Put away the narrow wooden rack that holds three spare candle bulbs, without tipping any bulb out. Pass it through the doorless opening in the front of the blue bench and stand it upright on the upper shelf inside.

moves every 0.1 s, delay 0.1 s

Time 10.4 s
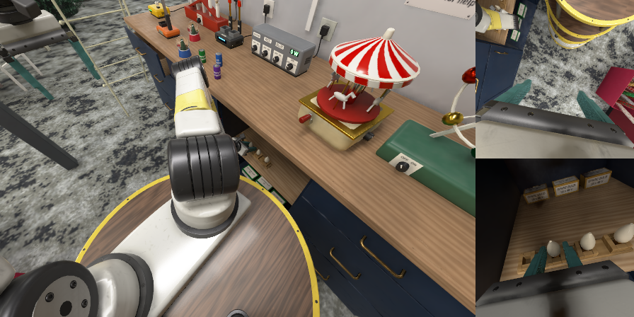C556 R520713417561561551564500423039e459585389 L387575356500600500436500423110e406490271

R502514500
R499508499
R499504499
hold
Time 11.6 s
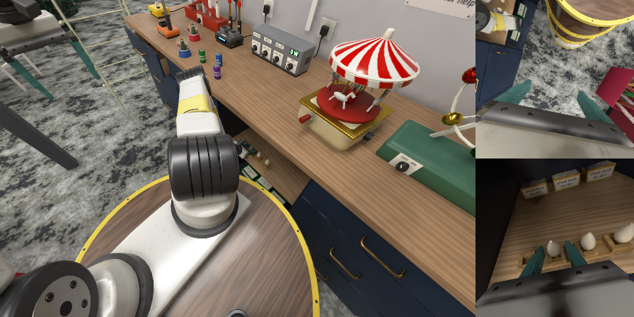C556 R521720418561561551564500424050e460593388 L387575356500600500436500423110e406490271

R494489495
R490483491
R486477487
R482471484e487473499
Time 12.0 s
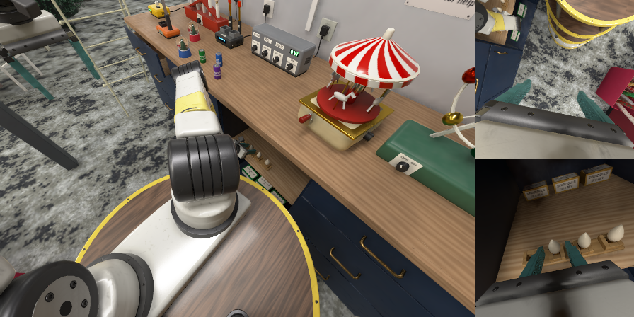C556 R517713414560561551565500424050e457586388 L387575356500600500436500423110e406490271

R478469480
R474470477
R472472476
R471476476
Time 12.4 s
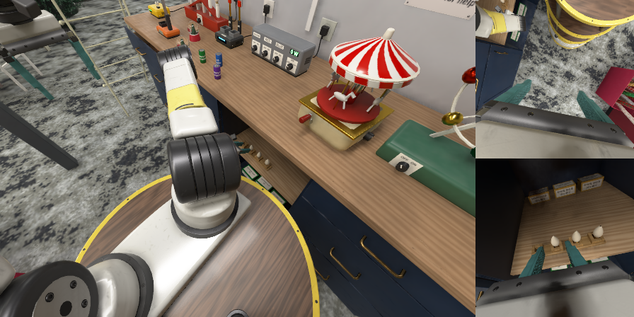C556 R507701406560561551565500424050e451576387 L387575356500600500436500423110e406490271

R473480476
R478485481
R485490486
R492495493
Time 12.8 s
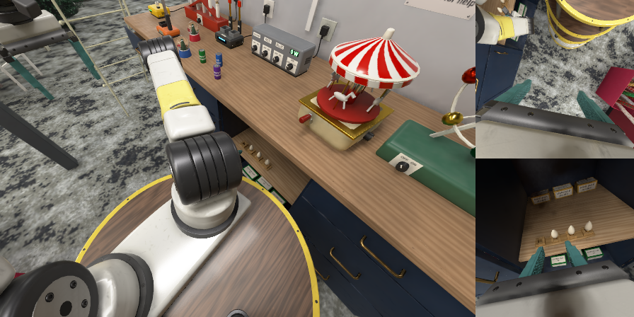C556 R496693396560561551565500424050e441568382 L387575356500600500436500423110e406490271

R498498497
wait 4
R500499500
hold
hold
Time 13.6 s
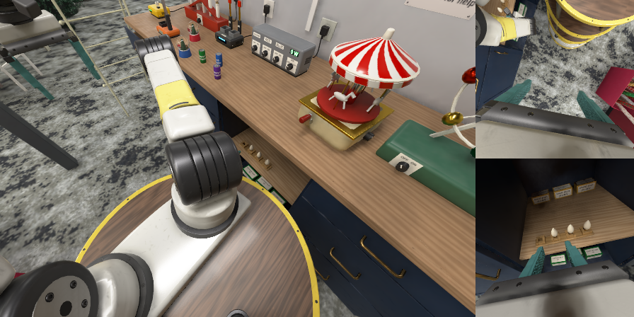C556 R495693396561561551565500424050e440567382 L387575356500600500436500423110e406490271

hold
hold
hold
hold
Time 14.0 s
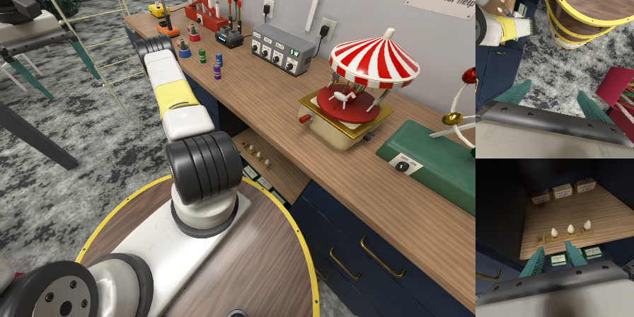C556 R495693396561561551565500424050e440567382 L387575356500600500436500423110e406490271

hold
hold
hold
hold
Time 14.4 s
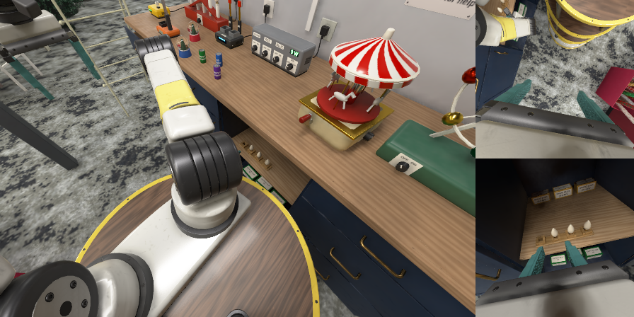C556 R495693396561561551565500424050e440567382 L387575356500600500436500423110e406490271

done
